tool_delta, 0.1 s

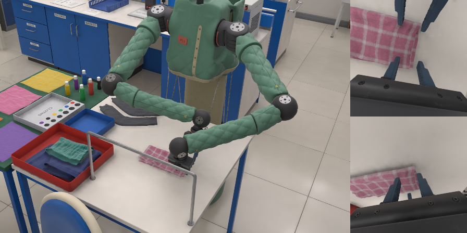R 118 1202 1432, -23 93 -28, 87 7 -49, 40. L 82 1209 1347, 12 93 35, 87 7 -48, 43. Base. Camera 1242, 2 56 83, 100 -4 0

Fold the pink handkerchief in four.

R503506513500500500500 L498501509 B500500500
